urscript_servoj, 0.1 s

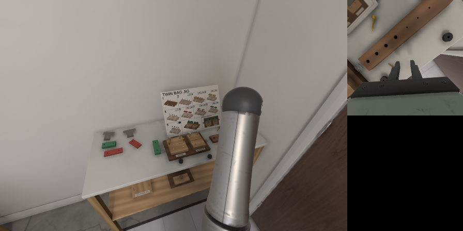R joints 31 38 -20 97 26 35 -30, 471 -413 46, 20 -13 -97, -57 -82 -1, 28. Torso joints 451. Base. Camera 16 123 677, 77 -25 -59, -31 -95 0
servoj([0.5359, 0.6659, -0.3406, 1.6908, 0.4561, 0.6168, -0.5293])
rq_move(190)
set_torso([0.451])
set_base([0.000, 0.000, 0.0000])

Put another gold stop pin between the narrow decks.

servoj([0.6997, 0.6319, -0.1613, 1.7305, 0.4949, 0.5378, -0.8646])
